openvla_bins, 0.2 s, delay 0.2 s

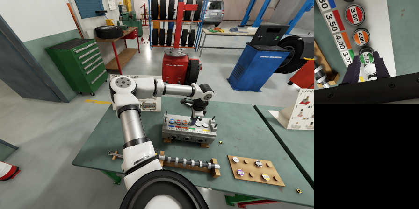R 220 102 650, -1 71 70, 18 -69 70, 29. Base. Camera 1477, 0 -72 -69

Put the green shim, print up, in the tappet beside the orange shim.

128 130 129 129 128 127 0 128 128 128
